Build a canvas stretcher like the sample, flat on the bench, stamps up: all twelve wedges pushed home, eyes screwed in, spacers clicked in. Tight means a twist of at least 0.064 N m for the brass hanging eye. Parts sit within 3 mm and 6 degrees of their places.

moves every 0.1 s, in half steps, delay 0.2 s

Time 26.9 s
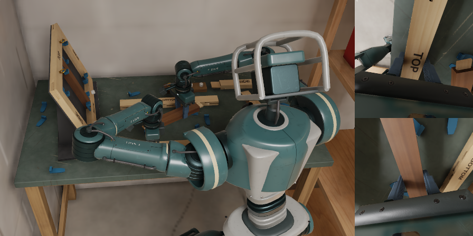C543 R516775553502600500441501581041e590707558 L488775503500600498489502599042e446705443

hold
B499501501
B494505506
B485513516
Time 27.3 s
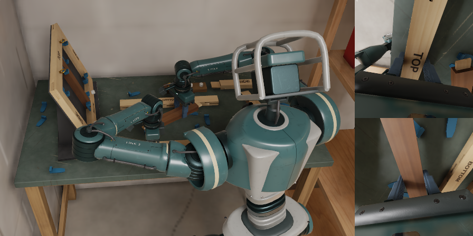C543 R515775553501600501440500580041e590707558 L488775503500600498489502599042e446705443

B476520526
B470524531
B471523530
B478518524
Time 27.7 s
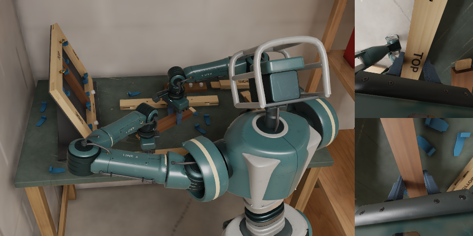C543 R507775539501600501435500576041e583708551 L483775488500600498483502599042e444705429

B487510514
hold
hold
hold
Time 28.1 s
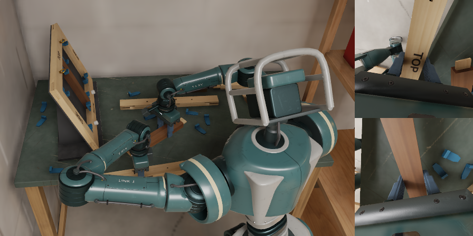C543 R500775523501600501431500572041e573707538 L479775470500600499477501597042e444705406

hold
hold
hold
hold
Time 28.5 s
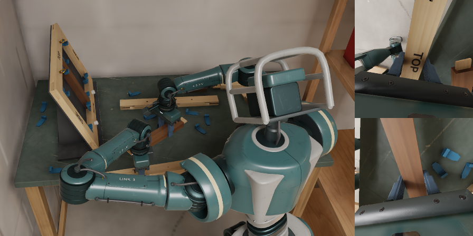C543 R500775525501600501431500572041e574707538 L479775472500600498478502597042e444705407

B503498497
B510491489
B520482479
B527476471
B528475469
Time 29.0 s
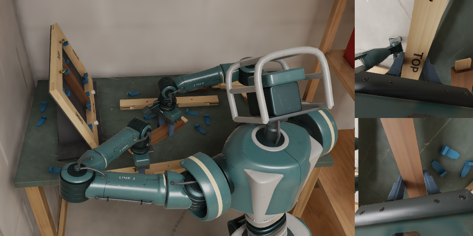C543 R501774526501600501431500573041e575707541 L479775473500600499478501598042e444705411

B525478473
B518484481
B507493491
hold
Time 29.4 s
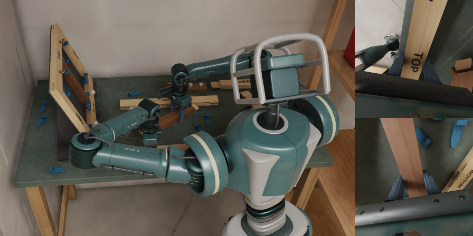C543 R513775550501600501439500579041e588707556 L487775499500600498488502599042e445705438

hold
hold
hold
hold
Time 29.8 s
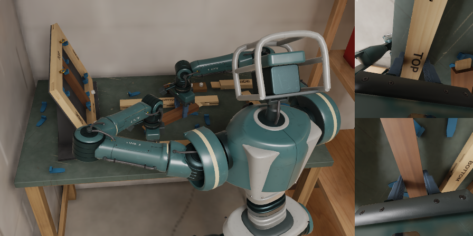C543 R515774552501600501440500580041e590707558 L488775502500600498489502599042e446705443

hold
hold
B501504506
B503512516
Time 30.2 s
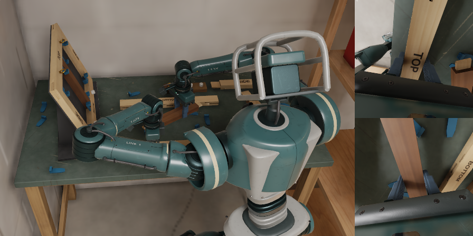C543 R516775553501600501440500580041e590707558 L488775503500600498489502599042e446705443

B505520527
B506526535
B506529541
B507530543
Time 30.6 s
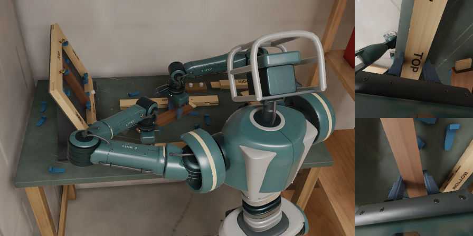C543 R507775549501600501436500577041e580707557 L481775498500600498485502599042e442705435

B507530542
B506527537
B505521530
B503514520
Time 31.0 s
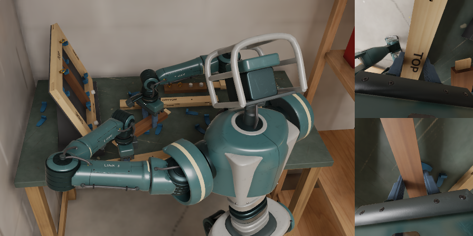C543 R485775537501600501428500569041e554707553 L465775483500600498474502596042e432705414

B501506509
hold
hold
hold
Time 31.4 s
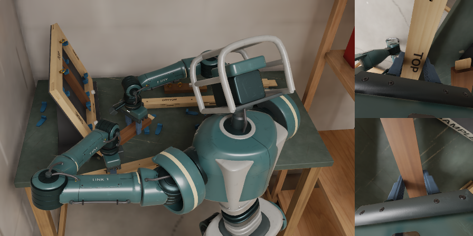C543 R469775526501600501423500563041e540707549 L454775471501600498466502594042e428705403

hold
hold
B499497495
B497490486
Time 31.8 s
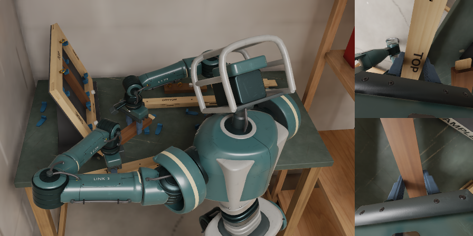C543 R470775527501600501423500563041e541707549 L455775472500600498466502594042e428705403

B495482475
B493476466
B492471460
B491470457
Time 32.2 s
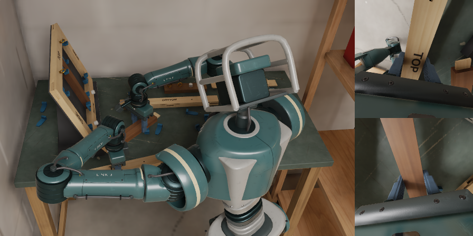C543 R475775530501600501424500565041e549707551 L458775475501600498469502595042e430705410

B491470457
B492473462
B493478469
B495485478
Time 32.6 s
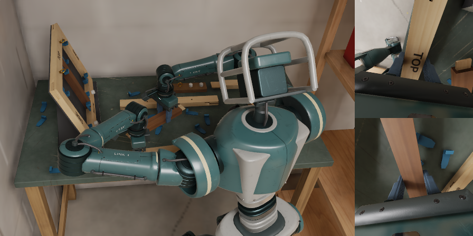C543 R502775547501600501434500576041e576707557 L478775495500600498482502598042e440705432

B498493489
hold
hold
hold
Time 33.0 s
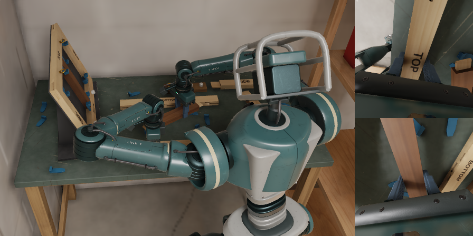C543 R516775553501600501440500580041e590707558 L489775503500600498489502599042e446705443

hold
hold
hold
B499501501
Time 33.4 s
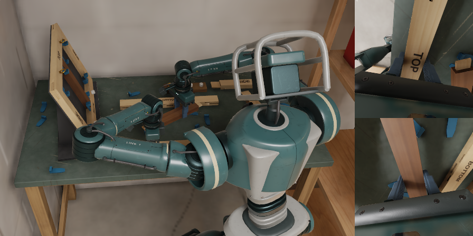C543 R516775553501600501440500580041e590707558 L488775503500600498489502599042e446705443

B492507508
B483515519
B474521528
B470524532
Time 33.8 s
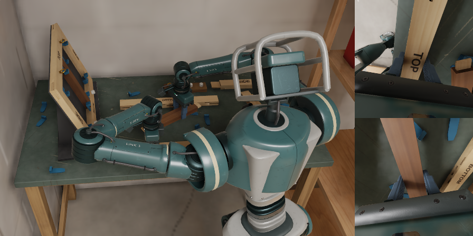C543 R514775551501600500439500579041e589707557 L487775501500600498488502599042e445705440

B472523530
B479517522
B489509511
hold
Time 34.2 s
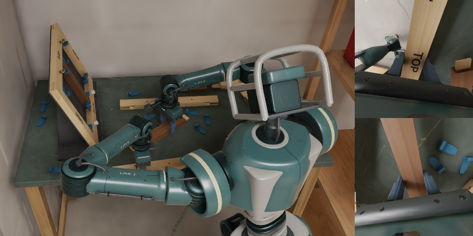C543 R501774527501600501432500573041e576707542 L480775474500600499479501598042e444705413

hold
hold
hold
hold
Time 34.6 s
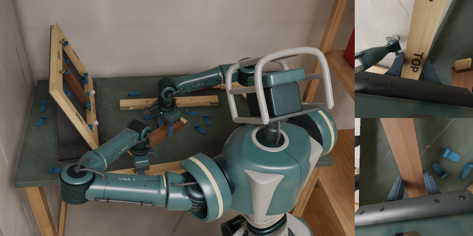C543 R500775525501600501431500572041e574707538 L479775472500600498478502597042e444705407

hold
hold
B504497496
B512489487
B522481476
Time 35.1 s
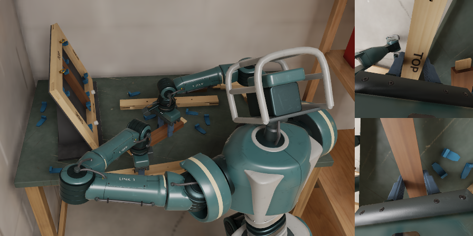C543 R500775524501600501431500572041e574707538 L479775472500600498478502597042e444705407

B528475470
B528474469
B523478474
B515487483
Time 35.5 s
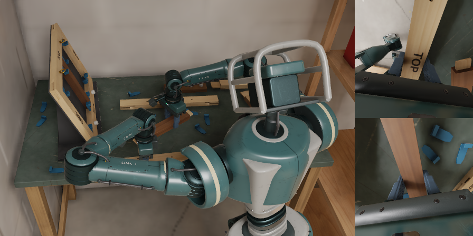C543 R506775537501600501435500576041e582707549 L482775485500600498483502598042e444705426

hold
hold
hold
hold
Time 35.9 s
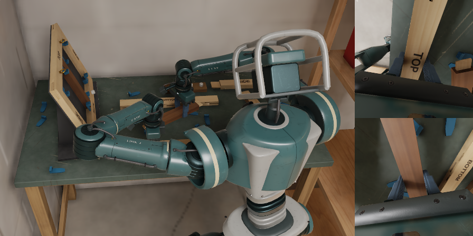C543 R516775554501600500440500580041e590708558 L488775504500600498489502599042e446705443

hold
hold
hold
B499501501
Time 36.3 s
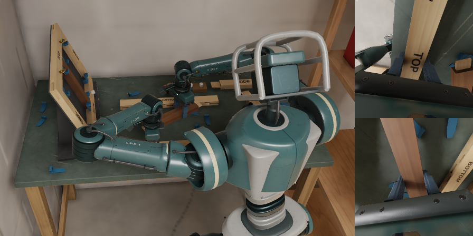C543 R515775553501600501440500580041e590707558 L488775503500600498489502599042e445705442

B492506508
B483515518
B475522527
B471524531
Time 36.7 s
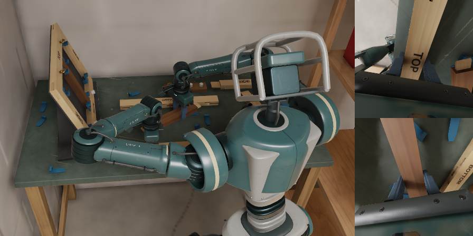C543 R513775549501600500438500579041e588707556 L487775499500600498488502599042e445705440

B473522529
B480517522
B490508511
hold
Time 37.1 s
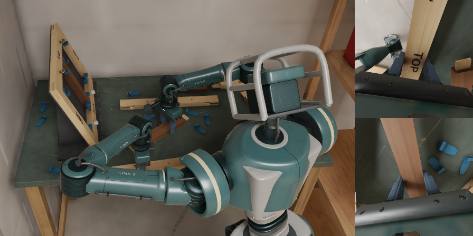C543 R501774527501600501432500573041e576707542 L479775474500600499479501598042e444705413

hold
hold
hold
hold
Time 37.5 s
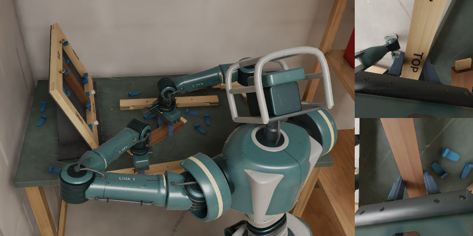C543 R500775525501600501431500572041e573707538 L479775472500600498478502597042e444705407

hold
hold
B504497496
B512489487
B521481477
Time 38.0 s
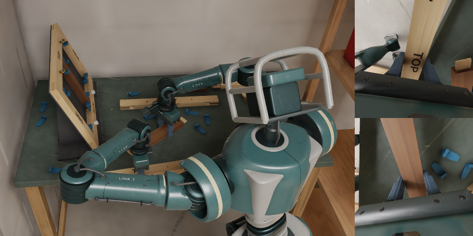C543 R500775525501600501431500572041e573707539 L479775472500600498478502597042e444705407

B527475471
B528474470
B523479474
B514487483
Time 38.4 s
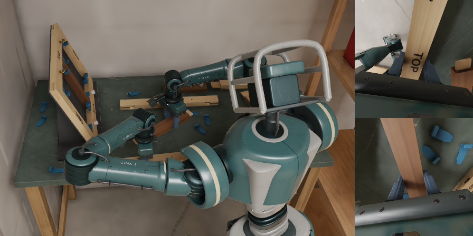C543 R508775540501600501435500576041e582707549 L483775488500600498484502599042e444705426

hold
hold
hold
hold
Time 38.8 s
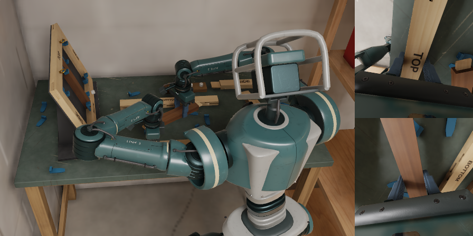C543 R516775554501600500440500580041e590708558 L488775504500600498489502599042e446705443

hold
hold
hold
B499501501
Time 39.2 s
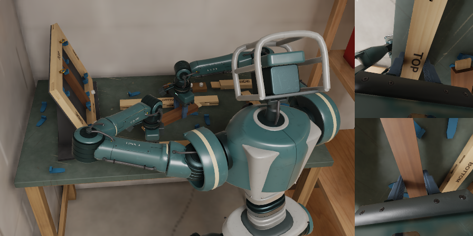C543 R515775552501600501440500580041e589707558 L488775502500600498489502599042e446705442

B492507508
B483515518
B475521527
B471524531
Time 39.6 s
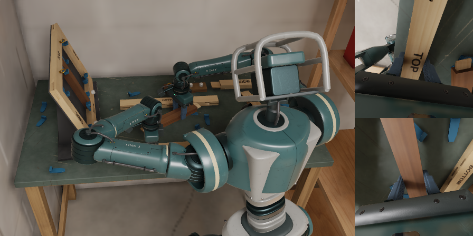C543 R513775549501600500438500579041e588707556 L486775498500600498487502599042e445705439

B472523528
B479517521
B490509511
hold
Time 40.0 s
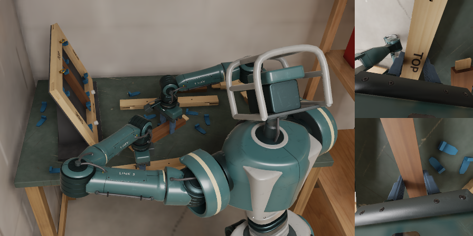C543 R502775529501600501432500574041e576707541 L480775476500600498480502598042e444705412

hold
hold
hold
hold
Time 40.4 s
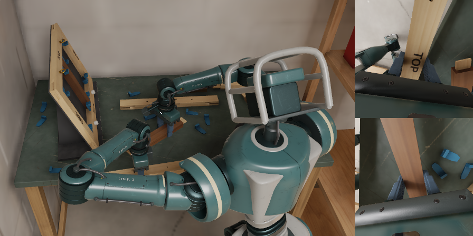C543 R500775525501600501431500572041e573707538 L479775472500600498478502597042e443705407

hold
B501499499
B507493492
B516485482
B524478474
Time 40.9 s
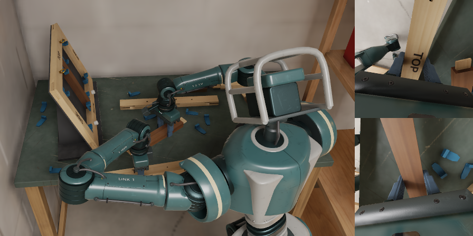C543 R500775525501600501431500572041e573707538 L479775472500600498478502598042e444705407

B528474470
B526476472
B520481478
B511490488
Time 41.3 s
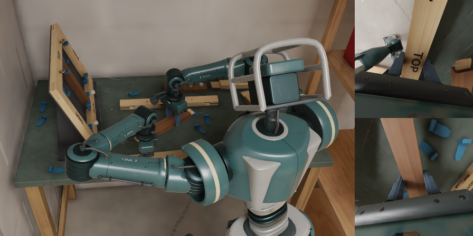C543 R509775542501600501436500577041e583707551 L484775491500600498485502599042e444705429

hold
hold
hold
hold
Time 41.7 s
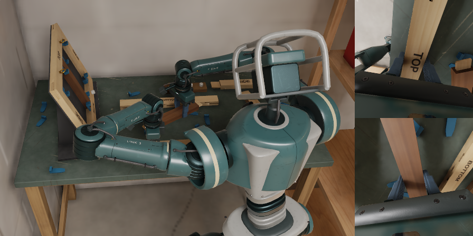C543 R515775553501600501440500580041e590708558 L488775503500600498489502599042e446705443

hold
hold
hold
B497503503
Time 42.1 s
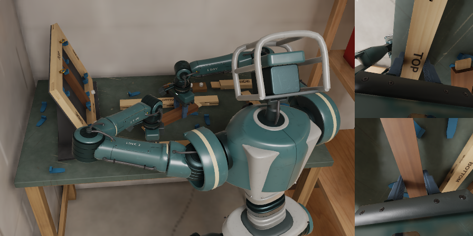C543 R515775552501600501440500580041e589707558 L488775502500600498489502599042e446705442

B489510512
B479518522
B473523529
B471524531
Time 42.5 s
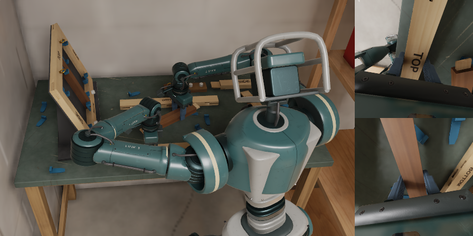C543 R512775547501600500438500578041e587707555 L486775497500600498487502599042e445705438

B475520527
B483514518
hold
hold
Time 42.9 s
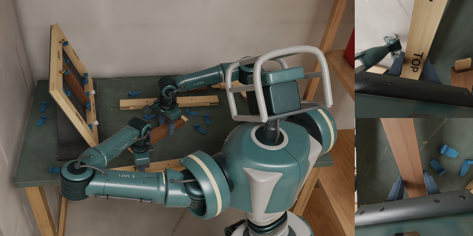C543 R500774525501600501431500573041e575707541 L479775473500600499478501598042e444705410

hold
hold
hold
hold
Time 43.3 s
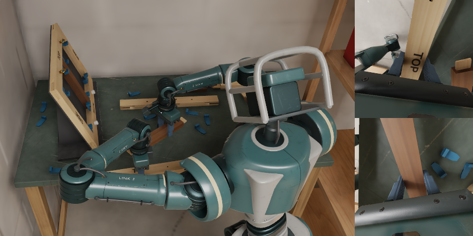C543 R500775525501600501431500572041e573707539 L479775472500600498478502597042e444705407

hold
B501499499
B507494493
B515486483
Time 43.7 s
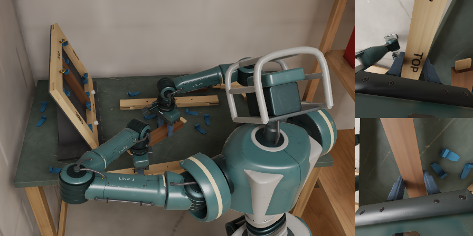C543 R500775525501600501431500572041e573707539 L479775472500600498478502597042e444705407

B523478474
B528474470
B527475471
B520481477
